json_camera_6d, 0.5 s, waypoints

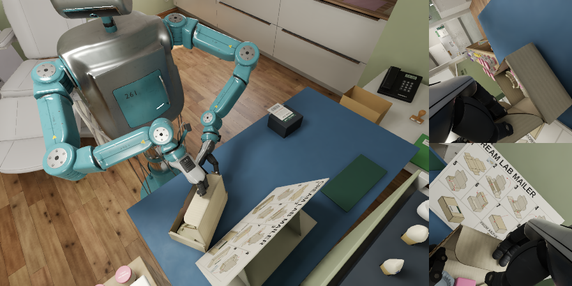R -55 138 789, 6 63 78, 67 55 -49, 21, tips 15 30 124, 21 66 126, 4 64 125. L 2 131 890, 52 81 -25, 85 -51 14, 0, tips 15 -38 124, 20 -51 126, 3 -48 125. Base. Camera 898, -6 -63 -77
{"right": {"position": [-0.055, 0.138, 0.789], "rotation": [0.737, -0.552, 0.390, 0.674, 0.551, -0.492], "gripper": 0.021, "thumb": [0.015, 0.030, 0.124], "index": [0.021, 0.066, 0.126], "middle": [0.004, 0.064, 0.125]}, "left": {"position": [0.002, 0.131, 0.890], "rotation": [0.011, 0.284, 0.959, 0.851, -0.506, 0.140], "gripper": 0.000, "thumb": [0.015, -0.038, 0.124], "index": [0.020, -0.051, 0.126], "middle": [0.003, -0.048, 0.125]}, "base": [0.000, 0.000, 0.000]}

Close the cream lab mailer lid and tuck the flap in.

{"right": {"position": [-0.061, 0.130, 0.800], "rotation": [0.736, -0.556, 0.387, 0.673, 0.539, -0.507], "gripper": 0.021, "thumb": [0.015, 0.029, 0.124], "index": [0.022, 0.068, 0.127], "middle": [0.004, 0.064, 0.125]}, "left": {"position": [0.002, 0.131, 0.890], "rotation": [0.013, 0.283, 0.959, 0.852, -0.505, 0.137], "gripper": 0.000, "thumb": [0.012, -0.064, 0.112], "index": [0.018, -0.029, 0.115], "middle": [0.005, -0.041, 0.121]}, "base": [0.000, 0.000, 0.000]}
